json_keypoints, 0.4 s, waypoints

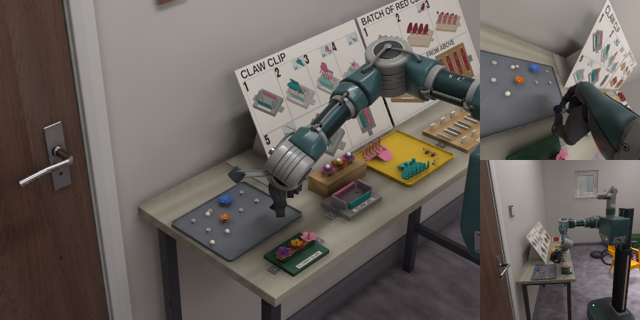R 533 2 58, 1 -9 -100, 63 -77 8, 5, tips 18 32 106, 18 60 108, 7 44 68, -10 41 61, -21 40 55. Camera -207 1178 1056, 49 -69 -53, -82 -57 -2
{"arm": {"points": [531.4, 12.8, 177.9, 525.0, 11.8, 57.5, 540.6, -7.3, 59.3], "thumb": [17.6, 32.4, 106.2], "index": [18.0, 60.1, 108.3], "middle": [6.7, 44.1, 68.0], "ring": [-10.3, 40.9, 60.8], "little": [-21.3, 40.2, 55.2]}}

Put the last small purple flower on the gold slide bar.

{"arm": {"points": [470.2, 24.1, 177.1, 465.1, 11.9, 57.3, 485.4, 3.2, 59.4], "thumb": [17.6, 34.0, 105.2], "index": [18.9, 58.0, 107.5], "middle": [6.7, 44.1, 68.8], "ring": [-10.5, 41.2, 60.7], "little": [-20.9, 40.2, 55.2]}}
